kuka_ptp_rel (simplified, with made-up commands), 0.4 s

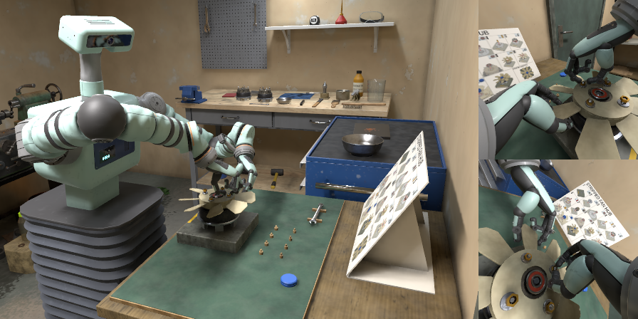R joints 110 45 -97 116 78 -68 105, 467 -2 137, 0 0 -100, 92 39 0, 3, tips 13 29 90, 15 50 92, 5 38 53. L joints 38 42 -23 114 92 -78 62, 463 75 120, -26 -59 -76, -92 40 0, 20, tips 13 -17 105, 13 -61 106, 5 -36 63. Torso joints 246. Base. Camera 885 -912 583, -37 87 -32, 93 37 -4

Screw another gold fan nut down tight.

R: PTP_REL {A1 -5.54, A2 5.24, A3 3.37, A4 -5.50, A5 12.82, A6 22.37, A7 -57.81}
R: GRIP(6.2)
R: SET_middle({middle_x 0.0, middle_y -1.1, middle_z 3.5})
L: GRIP(16.2)
